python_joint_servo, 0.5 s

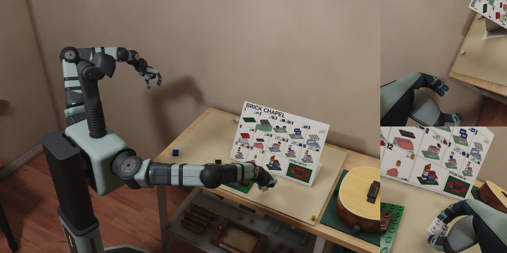R joints 114 58 37 77 20 -8 -43, 602 -414 67, 7 29 -95, 97 -22 0, 26, tips 13 19 104, 20 57 105, 5 58 105, -8 34 53. L joints 169 33 21 106 38 -24 -31, 513 271 332, 0 0 -100, -100 8 0, 45, tips 13 -10 104, 20 -68 105, 5 -68 105, -8 -34 56. Torso joints 697. Base. Camera -476 -1221 1335, 52 63 -58, 76 -64 -2
right.servo_j([1.982, 1.011, 0.654, 1.342, 0.354, -0.146, -0.752])
right.gripper.move(0.026)
right.move_thumb(0.013, 0.019, 0.104)
right.move_index(0.020, 0.057, 0.105)
right.move_middle(0.005, 0.058, 0.105)
right.move_ring(-0.008, 0.034, 0.053)
left.servo_j([2.942, 0.569, 0.360, 1.843, 0.661, -0.414, -0.544])
left.gripper.move(0.045)
left.move_thumb(0.013, -0.010, 0.104)
left.move_index(0.020, -0.068, 0.105)
left.move_middle(0.005, -0.068, 0.105)
left.move_ring(-0.008, -0.034, 0.056)
torso.move(0.697)
base.move(0.000, 0.000, 0.000)

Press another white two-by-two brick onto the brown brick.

right.servo_j([2.032, 0.942, 0.628, 1.316, 0.321, -0.396, -0.935])
right.gripper.move(0.011)
right.move_thumb(0.015, 0.048, 0.094)
right.move_index(0.018, 0.042, 0.101)
right.move_middle(0.005, 0.044, 0.100)
right.move_ring(-0.008, 0.034, 0.050)
left.move_index(0.020, -0.069, 0.105)
left.move_ring(-0.008, -0.034, 0.055)
